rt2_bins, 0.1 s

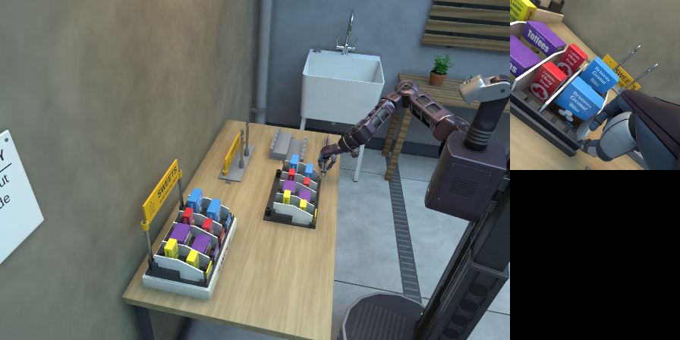R 507 -131 91, 10 3 -99, 97 24 10, 7, tips 12 26 105, 13 53 105, 5 37 62, -8 34 56, -18 32 50. Base. Camera 228 1135 965, 35 -73 -58, -89 -45 4

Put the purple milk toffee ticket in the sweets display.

0 133 107 126 128 128 128 235 128 128 128 128 128 128 128 128 128 128 128 128 128 128 128 128 128 128
